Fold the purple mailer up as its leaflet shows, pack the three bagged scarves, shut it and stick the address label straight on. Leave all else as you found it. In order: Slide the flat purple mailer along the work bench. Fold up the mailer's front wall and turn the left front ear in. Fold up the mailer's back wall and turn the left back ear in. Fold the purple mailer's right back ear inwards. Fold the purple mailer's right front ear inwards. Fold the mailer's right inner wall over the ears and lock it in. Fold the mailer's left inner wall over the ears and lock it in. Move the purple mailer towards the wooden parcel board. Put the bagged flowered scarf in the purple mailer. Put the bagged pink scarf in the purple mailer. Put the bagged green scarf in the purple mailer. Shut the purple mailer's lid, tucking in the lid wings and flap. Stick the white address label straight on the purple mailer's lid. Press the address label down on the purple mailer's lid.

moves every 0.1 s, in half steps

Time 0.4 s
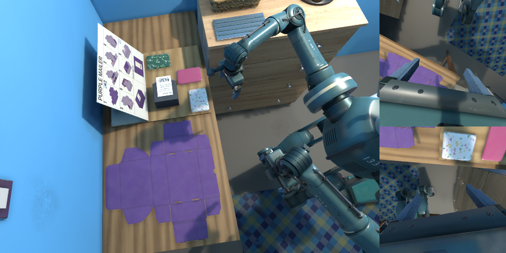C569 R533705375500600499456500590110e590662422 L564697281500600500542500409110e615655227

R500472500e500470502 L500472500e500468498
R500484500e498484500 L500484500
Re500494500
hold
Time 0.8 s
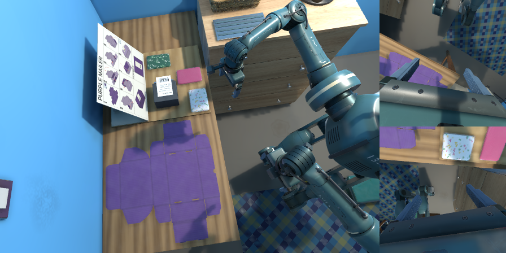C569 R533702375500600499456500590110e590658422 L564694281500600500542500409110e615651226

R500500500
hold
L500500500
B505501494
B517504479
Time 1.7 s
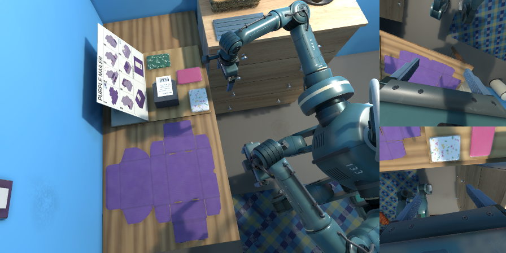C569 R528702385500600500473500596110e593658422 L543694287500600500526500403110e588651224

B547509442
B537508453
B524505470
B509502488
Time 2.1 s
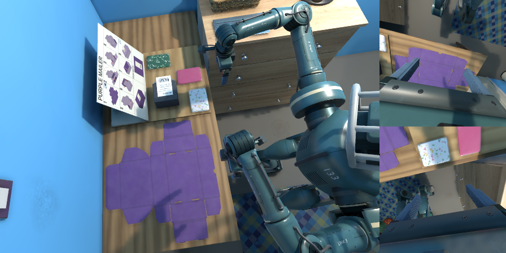C569 R526702392500600499485500599110e595658421 L528694293500600500514500401110e562651226

hold
hold
hold
hold
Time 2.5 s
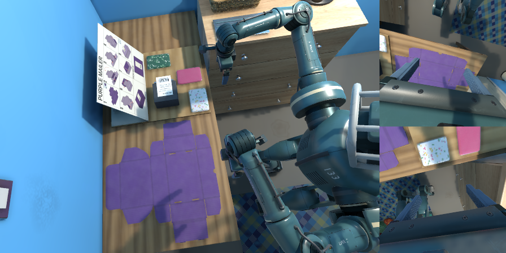C569 R526702392500600500484500599110e595658421 L529694293500600500514500401110e562651226

hold
hold
L498500501
L494502502501500504500
L487502505504500507500
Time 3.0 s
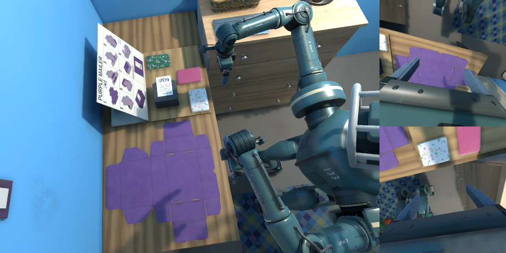C569 R526702392500600500484500599110e595658421 L528694293498600501514501401110e562651226

L477502506508500510500
L465504508510502516500
L455504509512502521500
L447500512513502525500
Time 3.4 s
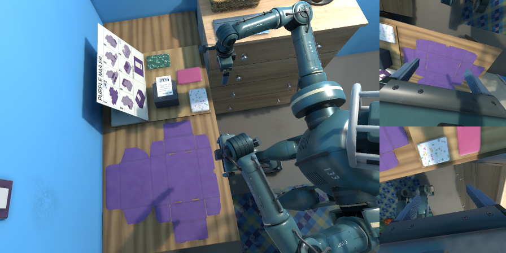C569 R526702392500600500484500599110e595658421 L520695295486599509512510401110e561652224

L439496512514504529500e502502487
L429492516516506535500e503502484
L423486516518508540500e502506480
L420480515519512544500e501508478
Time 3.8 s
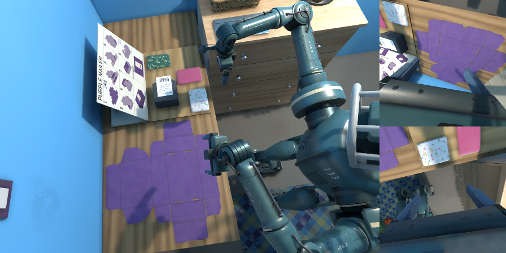C569 R526702392500600500485500599110e595658421 L504693299461590522503525403110e561653221

L418470513519514549500
L421460516517518551500
L425450517517520556500e500512477
L432442517516524558500e504510473
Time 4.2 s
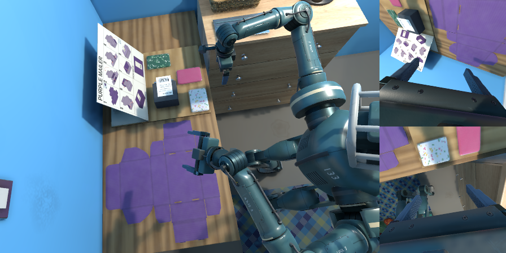C569 R526702392500600500484500599110e595658421 L490685302438569537482533407110e561656217

L444436517512528561500e504512473
L460432520509532563500e505514471
L477428520506536566500e505514471
L493432522500540568500e505514471
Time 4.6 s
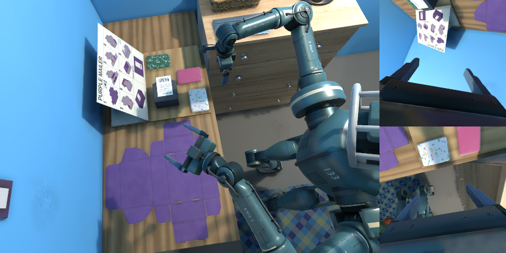C569 R526702392500600500484500599110e595658421 L480669306425529560443519420110e562658211

L505442520487544574500e504516475
L512456517470544586500e502516480
L513478513453542596500
L506506506436538604500
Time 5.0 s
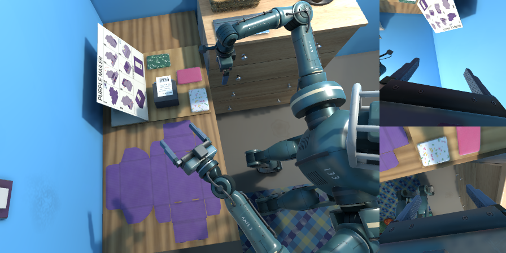C569 R526702392500600500484500599110e595658421 L482662309439503579428455446110e563661207

L502532499425534608500
L503554497419534608500
L505570490417534604500
L504586482417538596500e498500507
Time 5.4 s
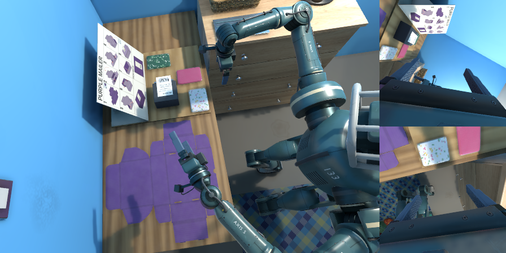C569 R526702392500600500485500599110e595658421 L483672308455510589474403497110e562663207

L504598469417540590500e498496507
L505604458418544583500
L502610444420548574500
L502612432420550563500
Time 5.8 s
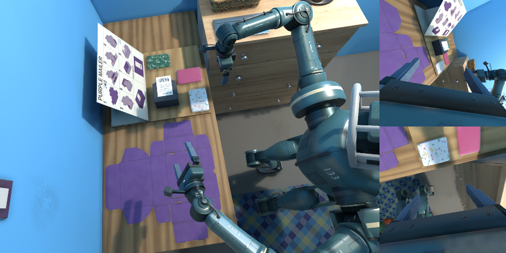C569 R526702392500600500485500599110e595658421 L484697297471545584548431553110e561663208

L501606422425550553500
L500596413429550545500
L500588407433548538500
L499576405438546530500
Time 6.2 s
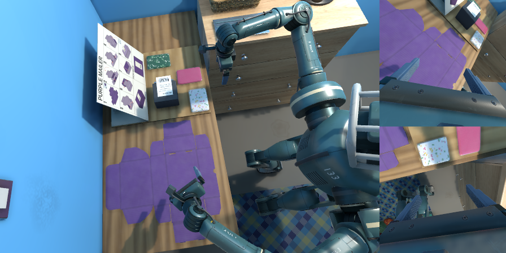C569 R526702392500600500484500599110e595658421 L484718278479575562584481552110e561664209

L500562407444542521500
L501552411448538514500
L499540418455534509500
L501532428462530507500
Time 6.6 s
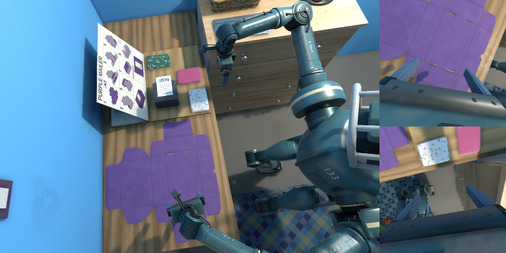C569 R526702392500600500485500599110e595658421 L484728260484591537596505528110e561664210

L502524438468524505500
L502516451475518502500
L500510464483512499500
L501508478489506499500e499506498
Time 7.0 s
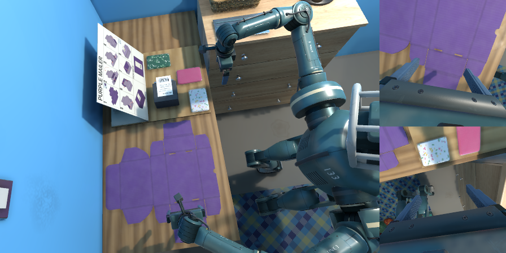C569 R526702392500600500485500599110e595658421 L484731250487596524598510515110e560663210

hold
hold
hold
L500500500500502500500
hold
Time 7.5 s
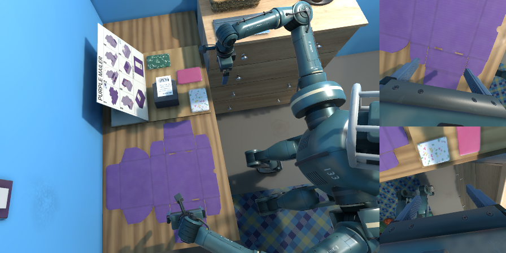C569 R526702392500600500484500599110e595658421 L484732250487596523598510515110e560664210

L500506500500500500460
L500524500500500500460
L500540500500500500460
L500548500500500500460
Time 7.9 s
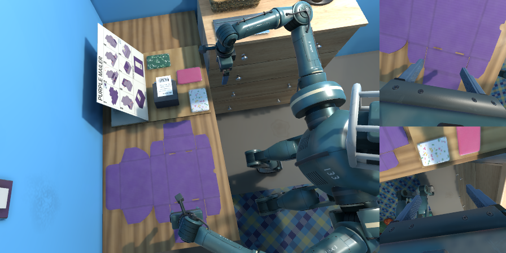C569 R526702392500600500484500599110e595658421 L484736250487596523599510514086e560666210

L500540500500500500460
L500522500500500500460
L500506500500500500460
L500498500500500500460
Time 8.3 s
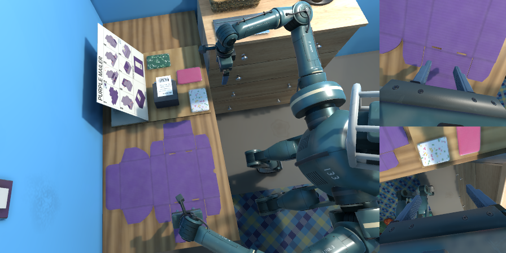C569 R526702392500600500484500599110e595658421 L484742249487597523599510514054e559669210

L500498500500500500460
L500500500500500500460
L500500500
hold
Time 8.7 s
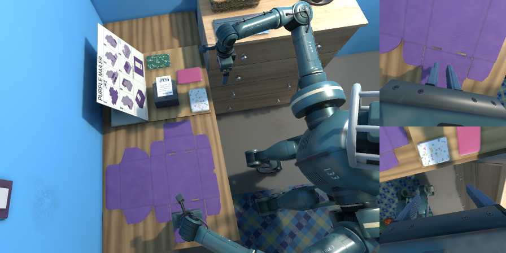C569 R526702392500600500484500599110e595658421 L484741249487597523599510514014e559669210

R498500501501498502500
R495502504501496504500
R489504506504494507500
R484506510506490511500
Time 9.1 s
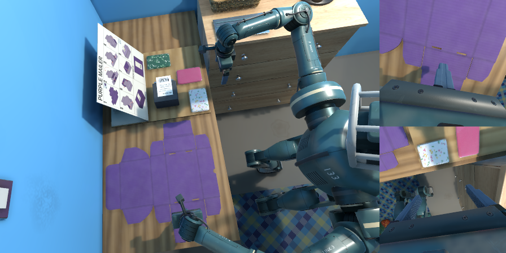C569 R525703393497600501482498598110e595659421 L484741249487597523599510514000e559669210

R479504512508486516500
R473504513509482520500
R467504514512478521500
R463502515515474525500
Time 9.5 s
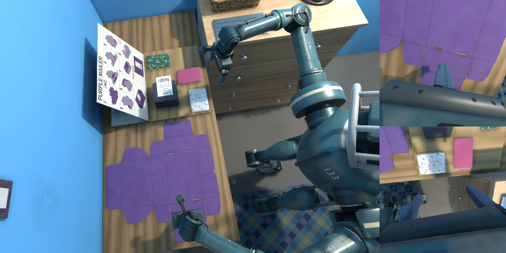C569 R519704395483598506470489595110e596662422 L484741249487597523599510514000e559669210

R458496514519472530500
R453492512522468533500
R448486509524464534500
R445478506527462537500
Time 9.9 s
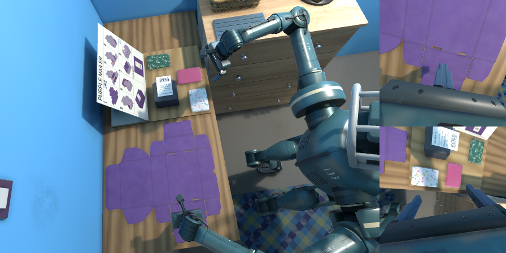C569 R511703398462591513456469584110e597668425 L484741249487597523599510514000e559669210

R443466500533460540500
R442456492538458544500
R440446485540456548500
R433436483539458552500
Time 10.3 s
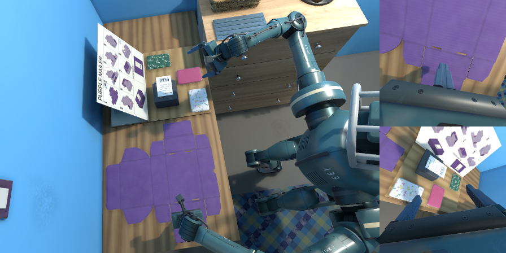C569 R497693397427567517450431553110e598676427 L484741249487597523599510514000e559669210

R428428487538460557500e494554506
R429422484538462561500e489554504
R435422476538462561500
R447422461544462561500e481552500
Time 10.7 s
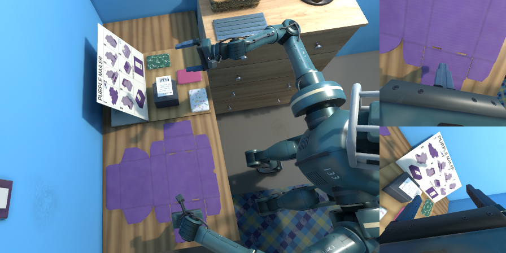C569 R482677393403525506476404517110e596686427 L484741249487597523599510514000e559669210

R459426448549462562500e480546496
R471436434552464560500e474548492
R477454426554464558500
R478474417555466555500
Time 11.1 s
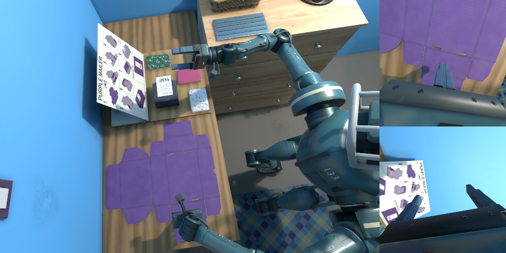C569 R476663379403484480520404479110e590697425 L484741249487597523599510514000e559669210

R475496414561470555500
R463518409568478557500
R452540396577484558500
R451562369583484558500
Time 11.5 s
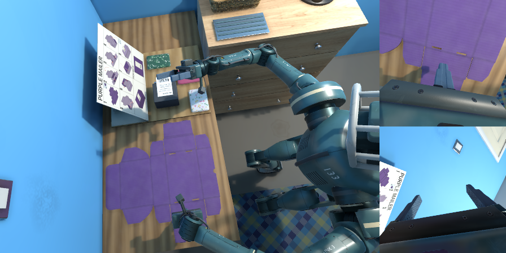C569 R468666360421464451560442445110e576710417 L484741250487597523599510514000e559669210

R461574342586480559500
R473586323588474559500
R489596314590470560500
R506604314590464560500
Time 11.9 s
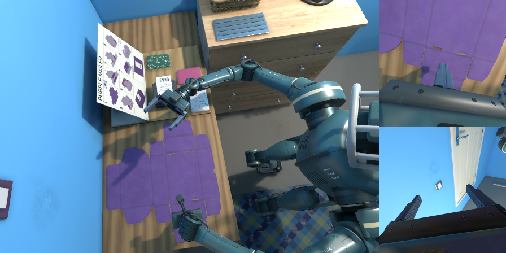C569 R462684323447477418581514443110e557715399 L484741249487597523599510514000e559669210

R518610325590460560500e427486404
R527612343588454561500
R531614369586452559500
R533608398585450556500
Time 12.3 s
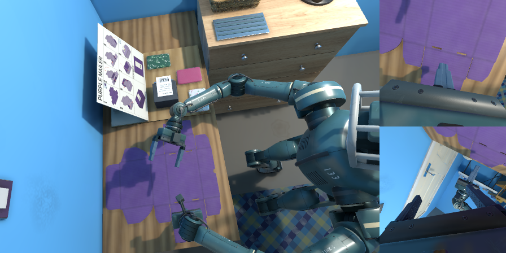C569 R467708288478520404570572499110e542710379 L484741249487597523599510514000e559669210

R530598426581450551500
R522584454577452546500e467452416
R514572480573454541500e475454420
R508554499569456536500e483454425
